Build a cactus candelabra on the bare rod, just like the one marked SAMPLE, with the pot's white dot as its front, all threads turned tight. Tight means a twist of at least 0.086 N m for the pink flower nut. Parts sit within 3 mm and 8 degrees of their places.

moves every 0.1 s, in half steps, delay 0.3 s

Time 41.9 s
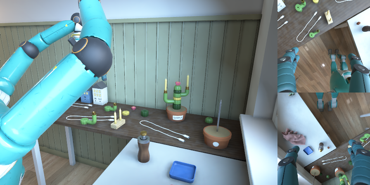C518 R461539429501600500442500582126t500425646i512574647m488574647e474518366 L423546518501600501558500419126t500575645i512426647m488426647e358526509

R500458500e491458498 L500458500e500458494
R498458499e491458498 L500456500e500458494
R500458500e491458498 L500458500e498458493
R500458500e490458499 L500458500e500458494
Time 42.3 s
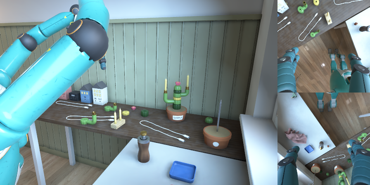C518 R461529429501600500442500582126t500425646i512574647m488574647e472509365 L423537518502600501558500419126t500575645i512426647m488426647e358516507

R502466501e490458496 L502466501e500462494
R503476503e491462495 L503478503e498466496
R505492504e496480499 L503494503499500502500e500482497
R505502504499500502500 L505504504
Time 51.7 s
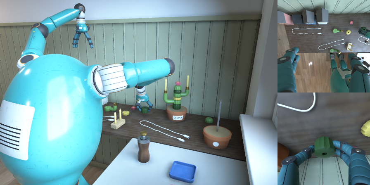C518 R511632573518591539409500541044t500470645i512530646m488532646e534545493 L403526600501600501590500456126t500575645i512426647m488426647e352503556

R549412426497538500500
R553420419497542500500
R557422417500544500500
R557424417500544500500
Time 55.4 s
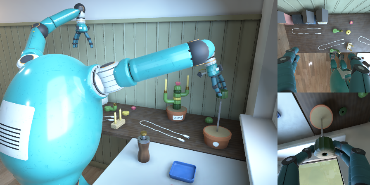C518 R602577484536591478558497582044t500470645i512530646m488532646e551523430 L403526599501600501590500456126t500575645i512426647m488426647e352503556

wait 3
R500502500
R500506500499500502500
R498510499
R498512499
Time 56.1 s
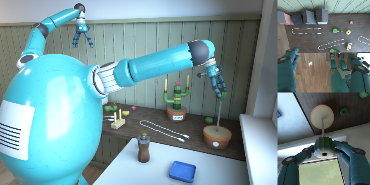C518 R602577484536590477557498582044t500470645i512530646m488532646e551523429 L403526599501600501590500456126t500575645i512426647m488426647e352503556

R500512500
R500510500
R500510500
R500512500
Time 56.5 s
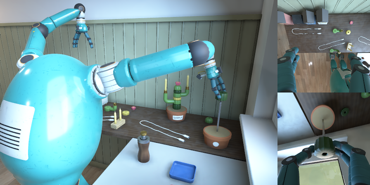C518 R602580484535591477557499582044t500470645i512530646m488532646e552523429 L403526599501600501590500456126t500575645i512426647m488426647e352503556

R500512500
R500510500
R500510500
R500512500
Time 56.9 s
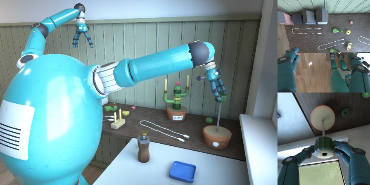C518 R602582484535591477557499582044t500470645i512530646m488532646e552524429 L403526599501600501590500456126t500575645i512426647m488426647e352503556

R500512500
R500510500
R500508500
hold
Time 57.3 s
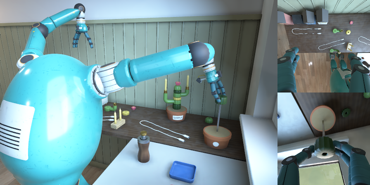C518 R602584484535591477557499582044t500470645i512530646m488532646e552524430 L403526599501600501590500456126t500575645i512426647m488426647e352503556

hold
R500500500
hold
R500504500
R500516500
R498530499
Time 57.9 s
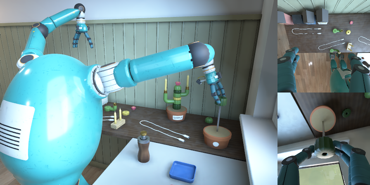C518 R602586484535591477557499582044t500470645i512530646m488532646e552525430 L403526599501600501590500456126t500575645i512426647m488426647e352503556

R498542499
R500550500
R498554499
R498552499
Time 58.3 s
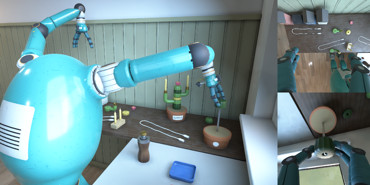C518 R602590484536591477557499582044t500470645i512530646m488532646e552525430 L403526599501600501590500456126t500575645i512426647m488426647e352503556

R498552499
R500554497
R500554497
R498552499
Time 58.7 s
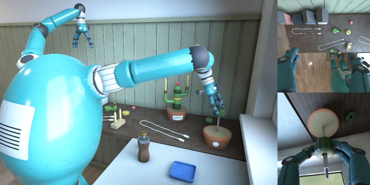C518 R602602484536590477557499582044t500470645i512530646m488532646e553528432 L403526599501600501590500456126t500575645i512426647m488426647e352503556

R498554499
R498554496
R500546497
R500540497
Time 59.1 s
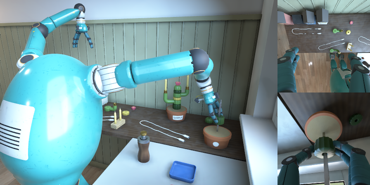C518 R602613484536590476557499582044t500470645i512530646m488532646e554531434 L403526599501600501590500456126t500575645i512426647m488426647e352503556

R498532499
R497522497
hold
hold
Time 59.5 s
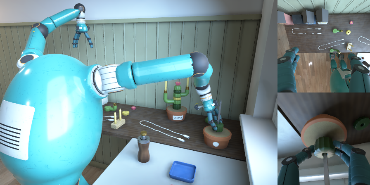C518 R602622484536590477557498582044t500470645i512530646m488532646e555534437 L403526600501600501590500456126t500575645i512426647m488426647e352503556

hold
Rt500524492i500481495m500480495
R500502497t500510498i500492499m500491499
Rt500499500i500501500m500501500
Rt500498500i500502500m500502500
Rt500497500i500502500m500502500
Rt500496500i500503500m500503500
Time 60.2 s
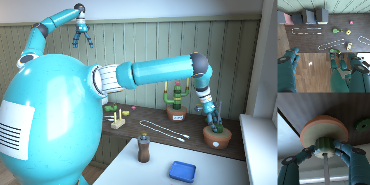C518 R602624484536590477557498582045t500470645i512531646m488533647e555535438 L403526599501600501590500456126t500575645i512426647m488426647e352503556

Rt500491500i500507500m500507500
Ri500508500
Ri500505501m500503500
R499496502
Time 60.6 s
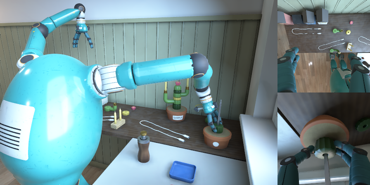C518 R602624483536590476557499582053t500466645i512535646m488536647e555535438 L403526599501600501590500456126t500575645i512426647m488426647e352503556

R495480503
R489462509i500499500
R470456522
R451460534500498500500
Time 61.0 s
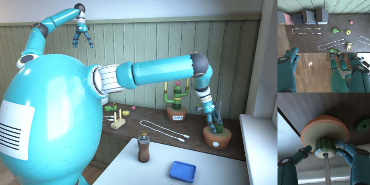C518 R602623483536590476557499582065t500459645i512541647m488541647e555535438 L403526599501600501590500456126t500575645i512426647m488426647e352503556

R441460546500492500500
R437458554499486502500t500499501
R433452561500474503500
R429448565502464501500e494480516
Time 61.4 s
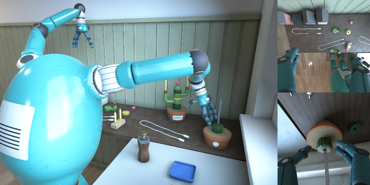C518 R594614489536590477556498583064t500459645i512541647m488541647e554532437 L403526599501600501590500456126t500575645i512426647m488426647e352503556

R426446568500456500500e493474523
R420446573499452502500i500501500
R413448572499452502500
R407456567500452503500t500499500m500501500
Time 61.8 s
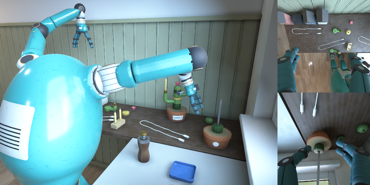C518 R579604503540591486537498593065t500458646i512541647m488541647e554529439 L403526599500600501590500456126t500575645i512426647m488426647e352503556

R399464560500450503500
R393472555500450503500
R387482547500450500500e490488542
R384490541500452500500i500501500e487484545
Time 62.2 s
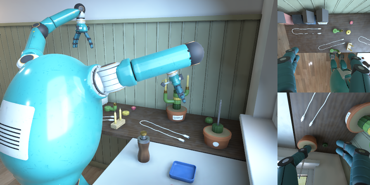C518 R560593518541591501501499600066t500458646i512541647m488541647e552525446 L403526599501600501590500456126t500575645i512426647m488426647e352503556

R382496537500452503500e485488551
R380500533500452503500e484492555
R380500533499452502500e480494562
R380500533499452502500t500499500i500501500m500501500e473492567
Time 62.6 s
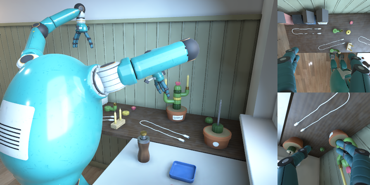C518 R535590528538591516464499593067t500457646i512541647m488541647e550522455 L403526599501600501590500456126t500575645i512426647m488426647e352503556

R380500533499454502500
R380496536500454503500
R380500533500452503500
R382502534499452502500t500499500i500501500m500501500
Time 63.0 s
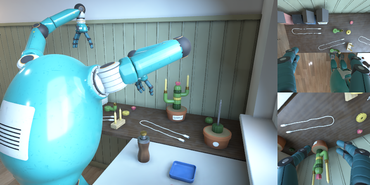C518 R509590536530592527434499575068t500457646i512542647m488542647e545521468 L403526599500600501590500456126t500575645i512426647m488426647e353503556

R380504533500452500500e448500571
R380508530500452500500m500501500e442502569
R381514523500450503500e443508562
R383524517500450503500
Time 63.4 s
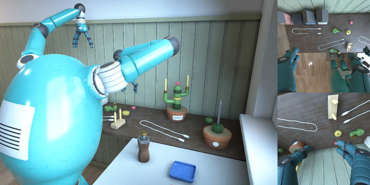C518 R482590543518592535412500547069t500456646i512543647m488542647e536521484 L403526599501600501590500456126t500575645i512426647m488426647e353503556

R384538510499448502500
R385548503500448500500t500499500i500501500m500501500
R392558493500450500500
R397564487502452501500
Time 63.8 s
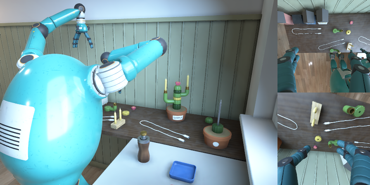C518 R456594548504592539401499511070t500456646i512543647m488543647e523522498 L403526599500600501590500456126t500575645i512426647m488426647e352503556

R403568484500452503500e443544538
R410570482499454502500t500499500i500501500m500501500
R424560484500462500500
R438550486500470500500
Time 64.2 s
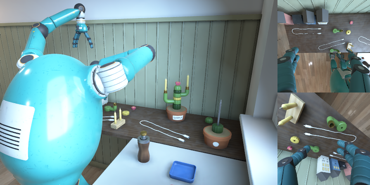C518 R433607547490592537403500474071t500455646i512543647m488543647e510532510 L403526599501600501590500456126t500575645i512426647m488426647e352503556

R455534490502478501500
R471524493502484501500
R487512497
hold
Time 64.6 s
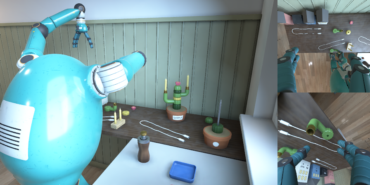C518 R417619543481593532414500449072t500455646i512544647m488544647e499540515 L403526599501600501590500456126t500575645i512426647m488426647e352503556

hold
R500498500
hold
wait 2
R498516506498502499500t500502500i500498500m500498500
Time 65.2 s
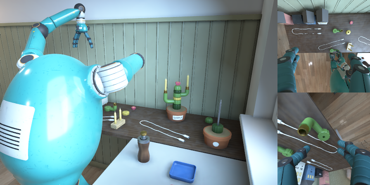C518 R414621543479592532416500445072t500455646i512544647m488544647e496543516 L403526599501600501590500456126t500575645i512426647m488426647e352503556

R494532513t500507500i500495500m500495500
R488550516500504500500t500503500i500498500m500498500
R490560518500506500500t500510499i500492499m500492499
R492562512t500499500i500500499m500500499
R496556507i500501500m500501500
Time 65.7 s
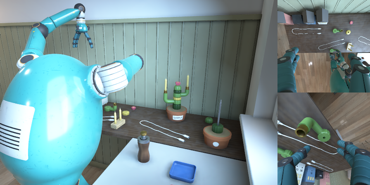C518 R414625544480593531416500446069t500457646i512543647m488543647e495545517 L403526599501600501590500456126t500575645i512426647m488426647e352503556

R497544503
R499528502
R500514500
hold
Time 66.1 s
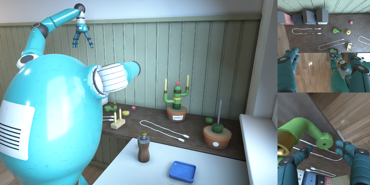C518 R412637547481593532414500448062t500460646i512540646m488539646e491554517 L403526599501600501590500456126t500575645i512426647m488426647e352503556

hold
hold
R500506500
R500510500t500504500i500496500m500496500
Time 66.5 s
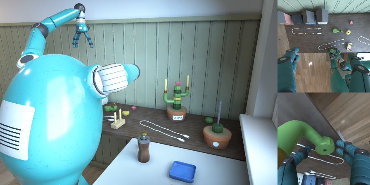C518 R412641547481593532414500448066t500458646i512541647m488541647e490557517 L403526599501600501590500456126t500575645i512426647m488426647e352503556

Rt500512500i500488500m500488500
Ri500488500m500488500
Rt500512500i500488500m500488500
Rt500504499i500497500m500497500
Rt500514496i500491498m500490498
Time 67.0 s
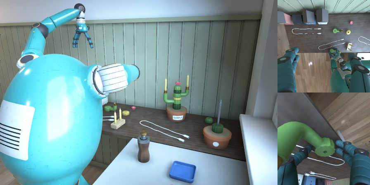C518 R412643547481593532414500448058t500462646i512538647m488538647e490558517 L403526599501600501590500456126t500575645i512426647m488426647e352503556

Rt500525491i500483495m500483495
Rt500528489i500479493m500478493
R500498500t500529489i500477493m500476493
R500480500e499480502
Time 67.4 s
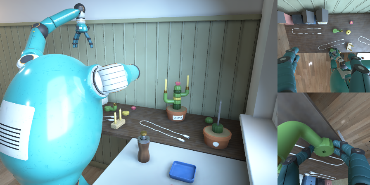C518 R412643547481593532414500448046t500468646i512531647m488532647e490558517 L403526599501600501590500456126t500575645i512426647m488426647e352503556

R501456498500502500500
R511428499500506500500
R524408497500512500500
R546398493498522499500
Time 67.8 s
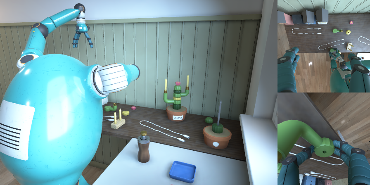C518 R412641547481593532414500448044t500470645i512531647m488531647e490557517 L403526599501600501590500456126t500575645i512426647m488426647e352503556

R566404489498532499500e553428482
R584418486498540499500e559434475
R597430484498548499500e566444467
R604438482498552499500e570452460
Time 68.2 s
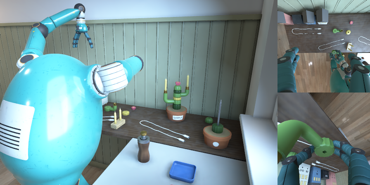C518 R417623546484593534410500457044t500470645i512531647m488531647e496544516 L403526599501600501590500456126t500575645i512426647m488426647e352503556

R607442482498552499500e569456454
R608444483498552499500e565458450
R608446483498554499500e560458447
R607444485498554499500e560458441
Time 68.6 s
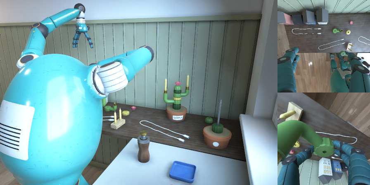C518 R437606543496593537401500489044t500470645i512531647m488531647e510532509 L403526599501600501590500456126t500575645i512426647m488426647e352503556

R608442486498554499500e557458435
R610444484498554499500
R608444483498552499500
R608446483498552499500
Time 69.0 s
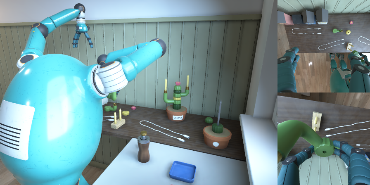C518 R461594539510593536404500528044t500470645i512531647m488531647e524523498 L403526599501600501590500456126t500575645i512426647m488426647e352503556

R608446483498554499500
R609450479498554499500e531478431
R610456472500554500500e528482429
R611464465501554498500e529492427
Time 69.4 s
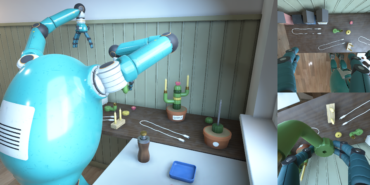C518 R484582535523593529422500562044t500470645i512531647m488531647e535516483 L403526599501600501590500456126t500575645i512426647m488426647e352503556

R612472460498556499500e527500433
R610478453498556499500e524504433
R610490448498554499500e522506429
R608502441498554499500
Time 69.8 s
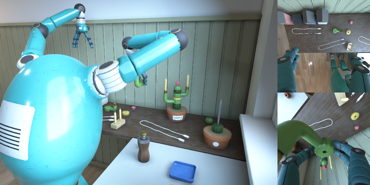C518 R508573529532593518453499588044t500470645i512531647m488531647e543513467 L403527599501600501590500456126t500575645i512426647m488426647e353503556

R607500439500552497500
R605504438498552499500
R604504437500552500500
R605506435500552500500
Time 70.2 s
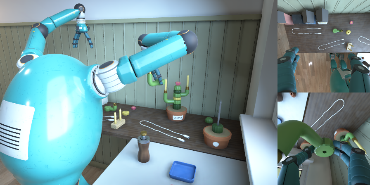C518 R532570517536593503492500600044t500470645i512531647m488531647e548515451 L403526599501600501590500456126t500575645i512426647m488426647e352503556

R605506435498552499500
R605506435498552499500
R605506438500552497500
R602506438500550497500e498504475
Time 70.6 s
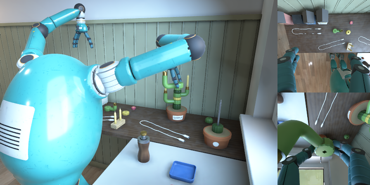C518 R555571503534593489531500595044t500470645i512531647m488531647e551519437 L403526599501600501590500456126t500575645i512426647m488426647e352503556

R598504440498548499500
R583502448500540500500
R568504459500532500500
R549502471500524497500
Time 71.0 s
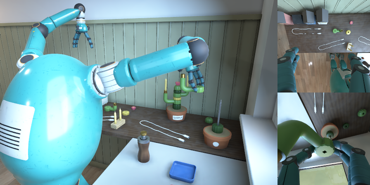C518 R578573489528593476565500576044t500470645i512531647m488531647e551522430 L403526599501600501590500456126t500575645i512426647m488426647e352503556

R531500482500516497500
R514500491
hold
R500500500500500500500
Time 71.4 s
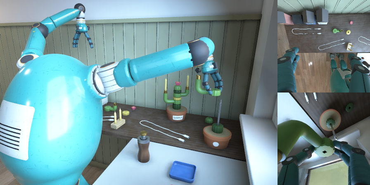C518 R593573480521593469582500557044t500470645i512531647m488531647e551523429 L403526599501600501590500456126t500575645i512426647m488426647e352503556

hold
hold
R509506508502498501500
R519512514504498501500
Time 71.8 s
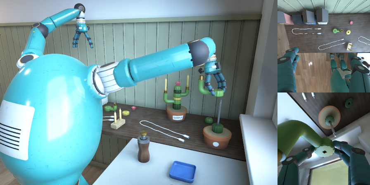C518 R595573478520593469584500554044t500470645i512531647m488531647e551523429 L403526599501600501590500456126t500575645i512426647m488426647e352503556

R528518519504498501500
R531522522504496501500
R527518518504496501500
R518512513
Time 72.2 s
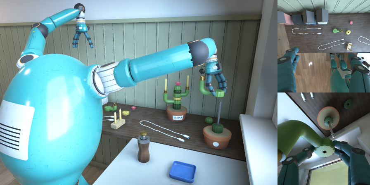C518 R597575480520593470584500555044t500470645i512531647m488531647e552523431 L403526599501600501590500456126t500575645i512426647m488426647e352503556

hold
hold
R500498500
hold
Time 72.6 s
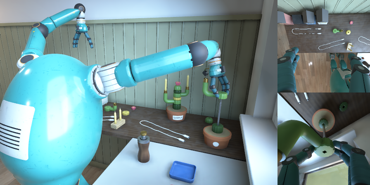C518 R602578484519594473583499556044t500470645i512531647m488531647e552525436 L403526599501600501590500456126t500575645i512426647m488426647e352503556

hold
hold
R500500500
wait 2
R500502500
R500506500502500501500
R500510500
R501510498
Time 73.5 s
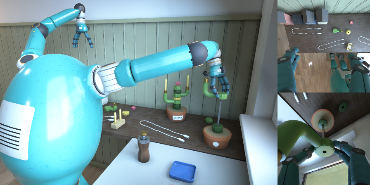C518 R602579484520594473583499556044t500470645i512531647m488531647e552525436 L403526599501600501590500456126t500575645i512426647m488426647e352503556

R500510500
R498510499
R498512499
R500512500
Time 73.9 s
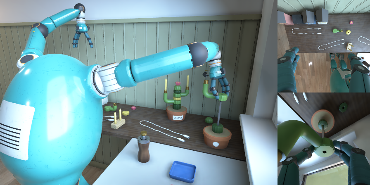C518 R603581484519594474583499556044t500470645i512531647m488531647e553525436 L403526599501600501590500456126t500575645i512426647m488426647e352503556

R500510500
R500510500
R500510500
R500512500
